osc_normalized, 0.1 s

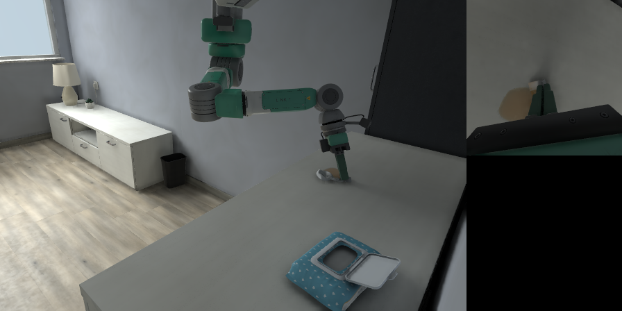R 453 370 876, 33 27 -90, 94 -15 29, 2. Base. Camera 1254 79 1260, -92 -3 -39, -5 100 3

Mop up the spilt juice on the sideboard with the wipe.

[-0.080, 0.056, -0.001, 0.000, 0.000, 0.000, 0.97, 0.000, 0.000, 0.000]
